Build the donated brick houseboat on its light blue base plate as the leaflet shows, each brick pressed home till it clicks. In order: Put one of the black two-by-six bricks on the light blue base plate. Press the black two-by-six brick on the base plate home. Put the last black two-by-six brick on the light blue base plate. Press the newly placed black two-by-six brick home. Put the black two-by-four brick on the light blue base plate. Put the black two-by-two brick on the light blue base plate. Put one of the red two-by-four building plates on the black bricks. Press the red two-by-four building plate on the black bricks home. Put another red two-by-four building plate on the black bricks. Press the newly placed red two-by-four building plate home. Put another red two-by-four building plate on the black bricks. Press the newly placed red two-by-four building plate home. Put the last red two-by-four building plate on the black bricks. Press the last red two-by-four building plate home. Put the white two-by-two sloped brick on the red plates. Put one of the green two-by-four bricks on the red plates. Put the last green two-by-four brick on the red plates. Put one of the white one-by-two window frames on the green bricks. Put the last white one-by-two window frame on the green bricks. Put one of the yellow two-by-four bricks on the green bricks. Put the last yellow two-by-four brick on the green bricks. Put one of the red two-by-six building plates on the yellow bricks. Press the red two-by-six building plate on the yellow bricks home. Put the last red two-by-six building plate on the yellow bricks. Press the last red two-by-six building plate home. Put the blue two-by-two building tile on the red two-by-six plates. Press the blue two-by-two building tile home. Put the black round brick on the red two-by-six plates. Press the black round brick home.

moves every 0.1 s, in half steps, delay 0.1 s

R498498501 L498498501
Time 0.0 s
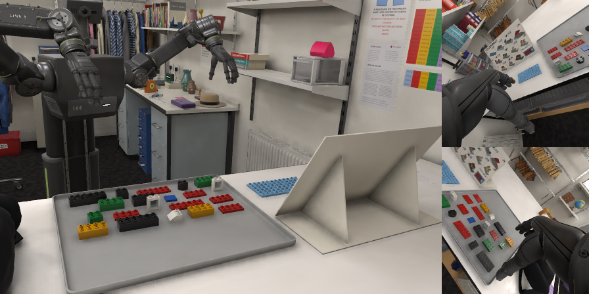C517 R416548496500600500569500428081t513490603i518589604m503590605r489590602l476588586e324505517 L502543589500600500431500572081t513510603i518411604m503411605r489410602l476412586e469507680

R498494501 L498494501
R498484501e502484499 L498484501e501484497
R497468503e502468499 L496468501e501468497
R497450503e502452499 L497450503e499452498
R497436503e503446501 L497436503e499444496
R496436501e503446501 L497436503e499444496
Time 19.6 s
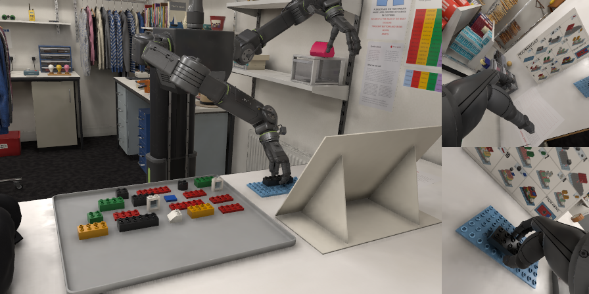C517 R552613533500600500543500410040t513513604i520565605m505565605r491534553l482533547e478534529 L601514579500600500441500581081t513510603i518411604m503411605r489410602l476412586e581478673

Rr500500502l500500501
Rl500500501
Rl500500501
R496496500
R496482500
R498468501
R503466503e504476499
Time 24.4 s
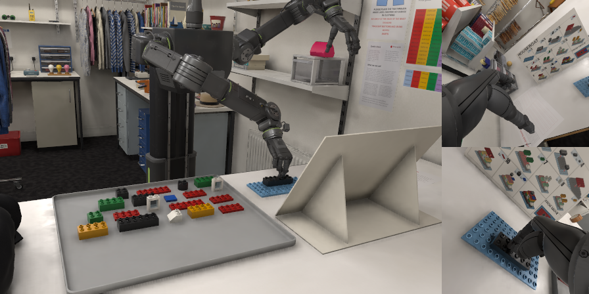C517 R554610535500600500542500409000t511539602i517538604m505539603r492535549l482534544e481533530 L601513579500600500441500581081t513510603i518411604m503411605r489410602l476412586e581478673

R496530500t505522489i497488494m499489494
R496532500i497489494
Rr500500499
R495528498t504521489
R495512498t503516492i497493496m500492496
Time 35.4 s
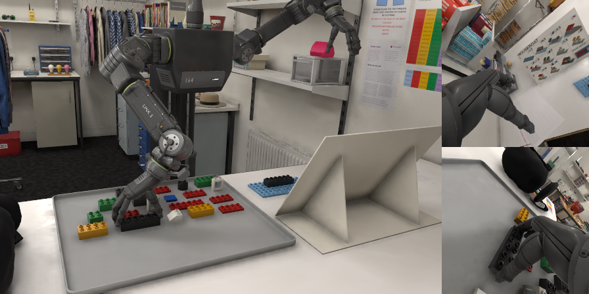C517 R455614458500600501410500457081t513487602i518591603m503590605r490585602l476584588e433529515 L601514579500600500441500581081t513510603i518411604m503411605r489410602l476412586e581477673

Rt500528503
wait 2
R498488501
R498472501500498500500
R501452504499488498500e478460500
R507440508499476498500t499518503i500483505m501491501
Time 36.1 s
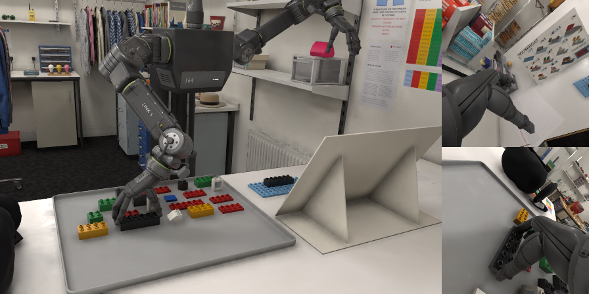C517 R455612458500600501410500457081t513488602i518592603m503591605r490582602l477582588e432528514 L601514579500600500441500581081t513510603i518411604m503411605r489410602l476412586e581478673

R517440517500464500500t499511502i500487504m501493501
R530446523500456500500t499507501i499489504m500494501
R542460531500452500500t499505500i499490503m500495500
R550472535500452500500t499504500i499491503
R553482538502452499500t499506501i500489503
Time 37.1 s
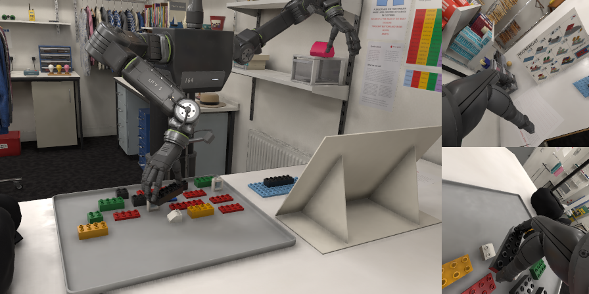C517 R471599469499600500450500413081t513487602i518590604m503590605r490582602l477582588e424514515 L601513579500600500441500581081t513510603i518411604m503411605r489410602l476412586e581477673

R555500539501452497500e496512500
R555500539501452497500e496516500
R554500540502452499500e496520500
R555498539500452500500e502516499
R555498539500452500500
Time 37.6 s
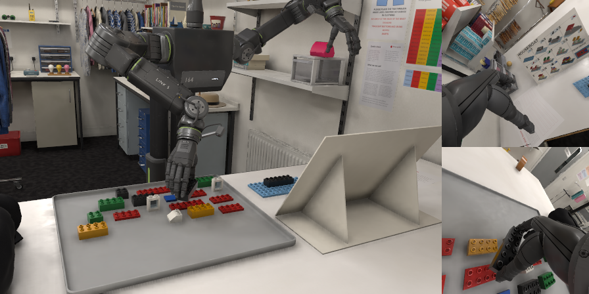C517 R484599477500600500483500401081t513487602i518591604m503590605r490582602l477582588e423516515 L601514579500600500441500581081t513510603i518411604m503411605r489410602l476412586e581477673

R555498539499452498500e504514499
R555498539501452497500e504516499
R554500541501452497500e504514499
R554500540501452497500t499518503i499483505m500491501
R555498539499452498500t499511502i500487504m500493501
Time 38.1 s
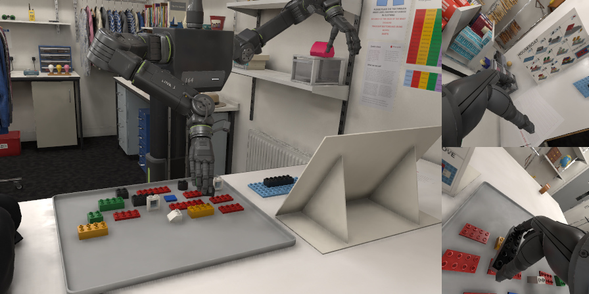C517 R496599485499600500519501402081t513488602i518591603m503591605r490582602l477582588e424519515 L601514579500600500441500581081t513510603i518411604m503411605r489410602l476412586e581477673

R555498539500452500500t499507501i500489504m500494501
R556498541500452500500t499505500i500490503m501495500
R556498541502452499500t498503500i499491503m501496500
R556498541501452497500t498507501i499491503m500495500e529496498
R555498539501454497500t499518504i499487504m500494501e533494498
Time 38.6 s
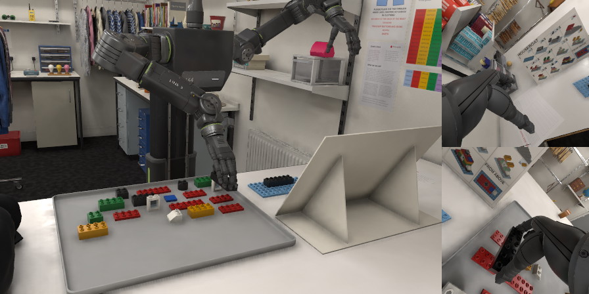C517 R508599493499600500552501415081t512485601i518590604m504589605r490582602l477582588e428519514 L601514579500600500441500581081t513510603i518411604m503411605r489410602l476412586e581477673

R555498539499454498500t501529504i499482504m500491501e538490498
R553498538500452500500t501530504i499481504m500490501
R554498540499452498500i499480504m500489501l500500501
R555498539501452497500t501528503i499479504m500488501
R555498539501452497500
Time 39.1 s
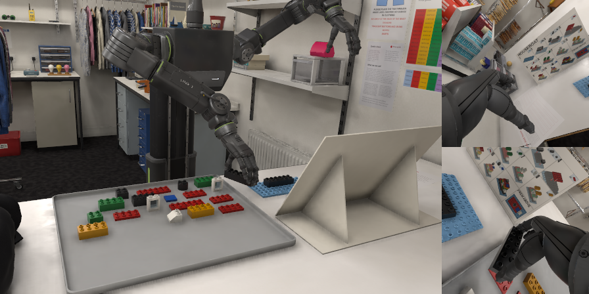C517 R520598502499600500578501438081t512487602i518590604m503590605r490582602l477583588e436517514 L601514579500600500441500581081t513510603i518411604m503411605r489410602l476412586e581477673

R555498539500452500500e544500503
R555498539500452500500
R555498539499452498500e545508504
R555498539501452497500e550504507
R554498540501454497500t499518502i499482504m501490501
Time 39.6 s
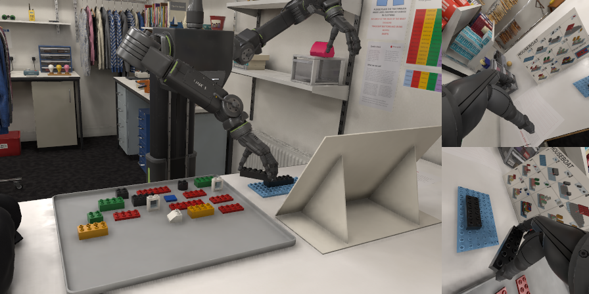C517 R532599510499600500595501469081t513488603i518591603m503591605r490582602l477582589e445516515 L601514579500600500441500581081t513510603i518411604m503411605r489410602l476412586e581477673

R554498540499454498500t499512501i499484504m501491501
R554498540499452498500t498507501i499486504m501492501
R554500540499452498500t498505500i500487504
R554504541500452500500t498503500m500492501
R554510540500452500500t498507501i499487504m500492501
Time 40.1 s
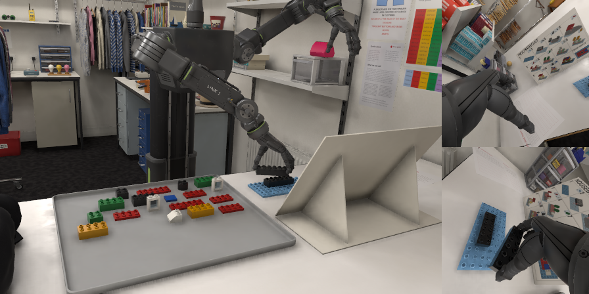C517 R544599518500600500600500503081t513487602i518591603m504591605r490582602l477582589e456519517 L601514579500600500441500581081t513510603i518411604m503411605r489410602l476412586e581477673

R548520535500452500500t499518503i499483504m500490501
R542528531501454497500t500528504i499479505m500488502
R528532523501464497500
R514532514501476497500
R502522506499488498500t501529504
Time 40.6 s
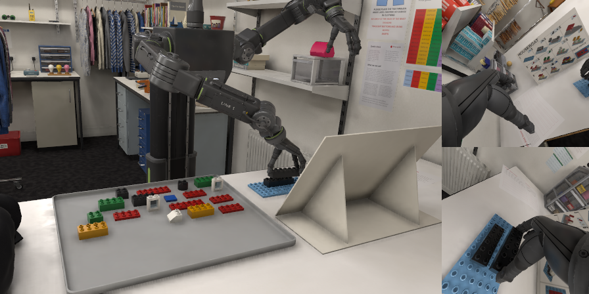C517 R555603525499600501593500536081t512486601i518589604m503589605r490582602l477582589e465533521 L601514579500600500441500581081t513510603i518411604m503411605r489410602l476412586e581477673

hold
hold
R496498501
hold
hold
hold
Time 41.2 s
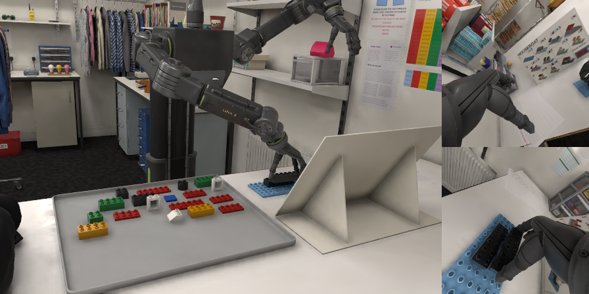C517 R556606526500600501591500541081t512486602i518589604m503589606r490582602l477582589e466536522 L601514579500600500441500581081t513510603i518411604m503411605r489410602l476412586e581477673

R496496500t500524503i499483504m501490501
Rt500516503i499487504m501492501
Rt500511502i499489503m500493500
R496498500t499508501i499490503m500494500
Rt499515502i499485504m500490501
Rt498514502m501490501
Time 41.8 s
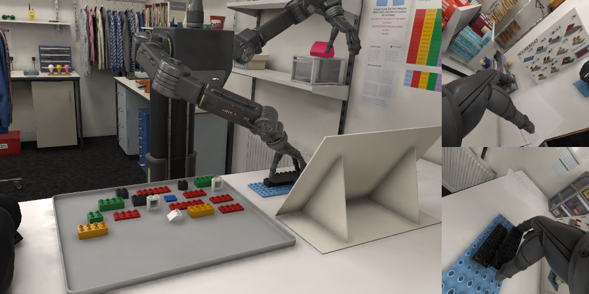C517 R555606525500600501591500541081t514488602i518592603m503591605r490582602l477582589e466536522 L601514579500600500441500581081t513510603i518411604m503411605r489410602l476412586e581477673

Rt498515502i499483504m501489501
Rt499525503i499478505m501486502
Rt499526503i499478505
Rt499527503
Rm500487501
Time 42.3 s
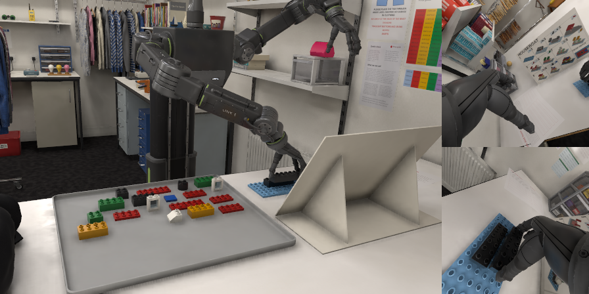C517 R555606525500600501591500541081t513487602i518590604m504590605r490582602l477582589e466536522 L601514579500600500441500581081t513510603i518411604m503411605r489410602l476412586e581477673

hold
hold
hold
hold
hold
R499502498512498504500
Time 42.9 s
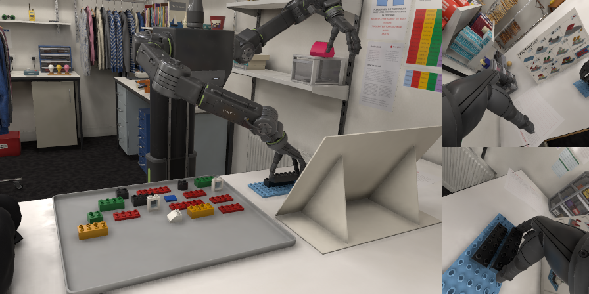C517 R555606525500600501591500541081t512487602i518590604m503590605r490582602l477582589e466536522 L601514579500600500441500581081t513510603i518411604m503411605r489410602l476412586e581477673

R502506495523498509500
R502514495524498508500t500518503i499484504m501490501
R501522497519500506500t500511502i499487504m501492501
R498524501t500507501i499489503m501493501
R496522501504500500500t500505501i499490503m500494501
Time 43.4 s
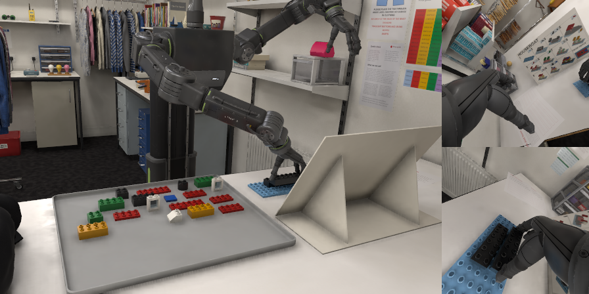C517 R556608525495599513591499542081t513487602i518590604m504590605r490582602l477582589e470541526 L601514579500600500441500581081t513510603i518411604m503411605r489410602l476412586e581477673

R495514504t499504500i499491503
R494506507t498507501
Rt498518503i500488503m501493500
Rt499529504i500482504m501489501
R496502501t500529504i499481504
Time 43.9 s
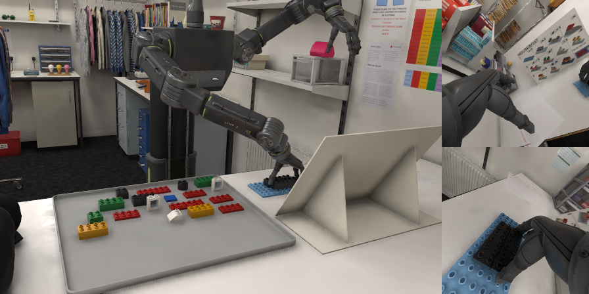C517 R556611525495599515591498542081t512486601i517589604m503589605r490582602l477582589e471544527 L601514579500600500441500581081t513510603i518411604m503411605r489410602l476412586e581477673

R498506501i499480504m500487501
R498510501
R496510501
R496510500
R496512500
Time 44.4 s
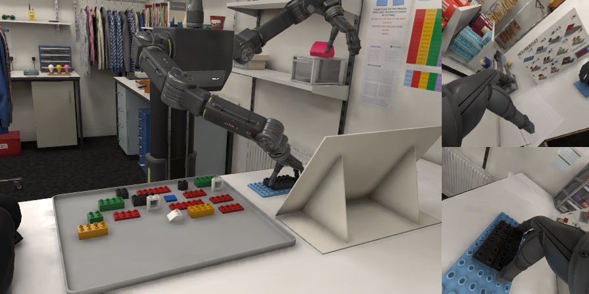C517 R556612525495599515591498542081t512487602i518589604m504589605r490582602l477582589e471545528 L601514579500600500441500581081t513510603i518411604m503411605r489410602l476412586e581477673

hold
R496512501
hold
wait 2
R496506501t501523503i499481504m500489501
R496500501t500514503i499487503m500492501
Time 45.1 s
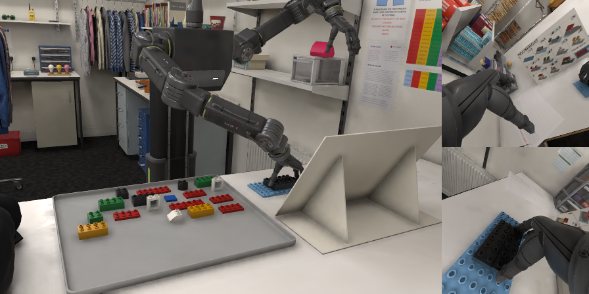C517 R556612525495599515591498542081t512487602i518590604m504590605r490582602l477582589e472545528 L601514579500600500441500581081t513510603i518411604m503411605r489410602l476412586e581477673

Rt500505501i500496501m500497500
Rt500499500i500501500m500500499r500501500
Rt500499500m500501500r500502500l500501499
Rt500499499i500501499m500502499r500503500l500502499
R496498501t500499500i500502499m500502499r500503500l500503499
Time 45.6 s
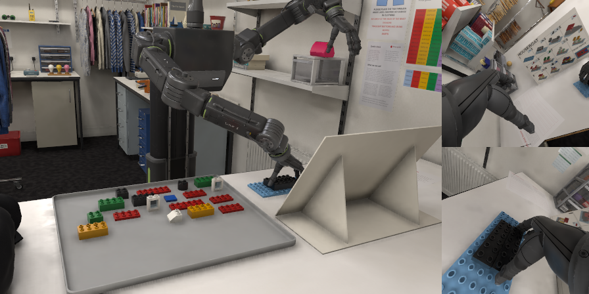C517 R556612525495599515591499542081t513484601i518592603m504592604r490583602l477582589e471545528 L601514579500600500441500581081t513510603i518411604m503411605r489410602l476412586e581477673

Rt500497498i500506496m500505497r500506500l500507496
Rt500493496i500509494m500508495r500514495l500508494
Rt500496497i500505496m500505497r500512495l500508495
Rt500499499i500501499m500501499
Rt500502500i499498501
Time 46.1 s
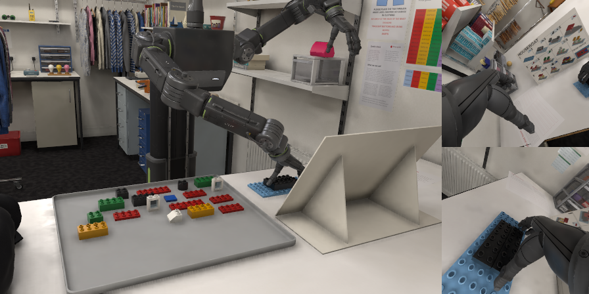C517 R556612525495599515591498542081t513479598i518600598m504599600r490597598l477590584e471545528 L601514579500600500441500581081t513510603i518411604m503411605r489410602l476412586e581477673

Rl499503497
hold
Rl499503498
hold
hold
R496486501l500501499e503488497
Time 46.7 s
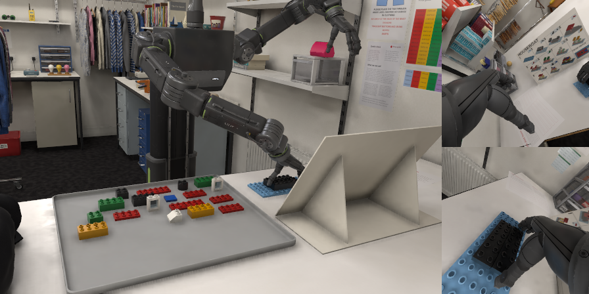C517 R556612525495599515591498542081t513481598i517598599m504598600r490599597l476595580e471545527 L601514579500600500441500581081t513510603i518411604m503411605r489410602l476412586e581477673

R496474501e501480491
R496466501
R496468501
R496478501
hold
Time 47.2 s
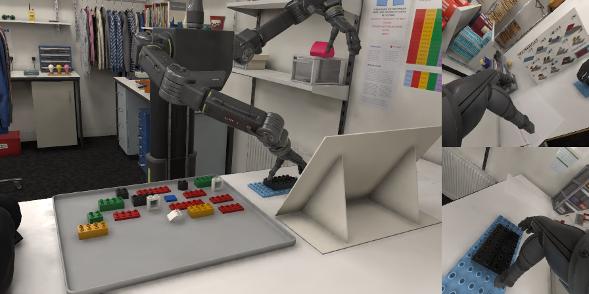C517 R556607525495599515591498542081t513481598i517598599m504598600r490599597l477594581e470541526 L601514579500600500441500581081t513510603i518411604m503411605r489410602l476412586e581477673

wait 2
Rl500502498
Rt500501501i501499502r500498501
Rt500503502i501496503m500497502r499484503l500495503
Rt500506504i502493505m501494504r500451495l502468508
Rt500508504i502492504m501493504r502440469l504445492
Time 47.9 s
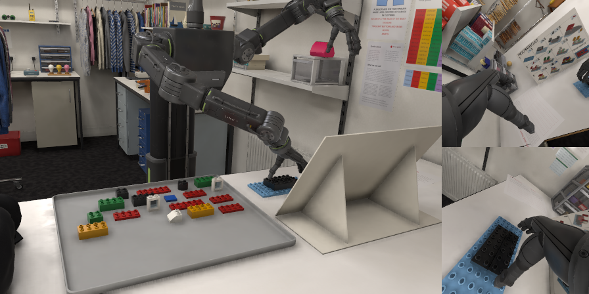C517 R556607525495599515591498542081t513482599i518597600m504598601r490594598l477592583e470540525 L601514579500600500441500581081t513510603i518411604m503411605r489410602l476412586e581477673

Rm501494503r502458459l505449469
Rr502484466l505474463
Rl502494476
hold
Rr500500498
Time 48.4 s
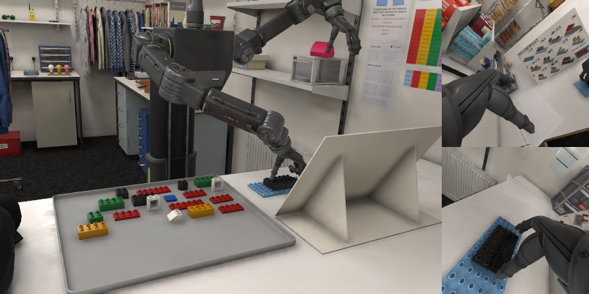C517 R556607525495599515591498542081t513490603i520589604m505590605r492534558l482533554e470540525 L601514579500600500441500581081t513510603i518411604m503411605r489410602l476412586e581477673

R496498501496500500500l500500499
R495496504488500496500l500500499
R498494505481500494500
R500492511477500491500
R505492513480500493500
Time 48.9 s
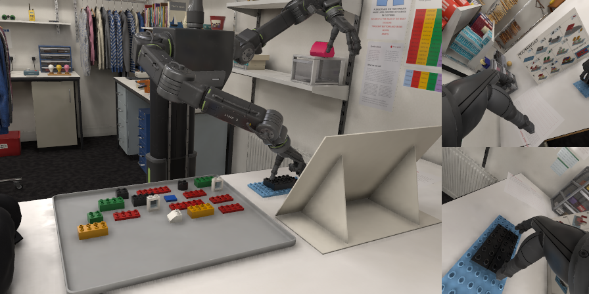C517 R556607525497600509591499542081t513490603i520589604m505590605r492534556l482532551e468539524 L601514579500600500441500581081t513510603i518411604m503411605r489410602l476412586e581477673

R507494512
R505496509
hold
R499498503
hold
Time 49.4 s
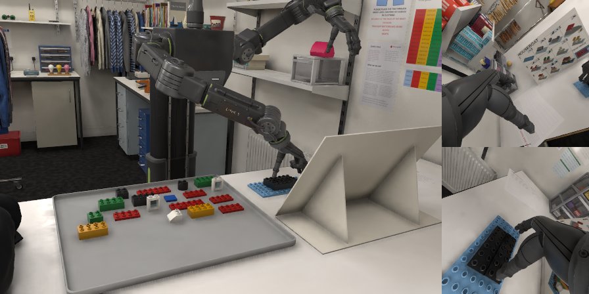C517 R558606527500600501591500542081t513490603i520589604m505590605r492534556l482532551e468536523 L601514579500600500441500581081t513510603i518411604m503411605r489410602l476412586e581477673

Rt500509501i500493501m500495500
hold
Rt500508501i500494500m500495500
Rt500506500i500495500m500495500
Rt500505500i500495500m500495500
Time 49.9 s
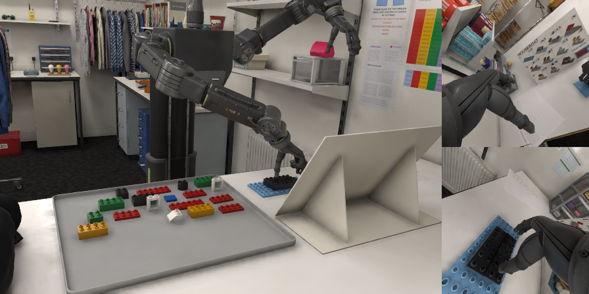C517 R558606527500600501591500542071t513499604i520581605m505584605r492534556l482532551e468536523 L601514579500600500441500581081t513510603i518411604m503411605r489410602l476412586e581477673

Rt500505500i500494500m500495500
Rt500506500i500495500m500495500
Rt500506500i500495500m500495500
Rt500505500i500495500m500495500
Rt500504500i500495500m500495500
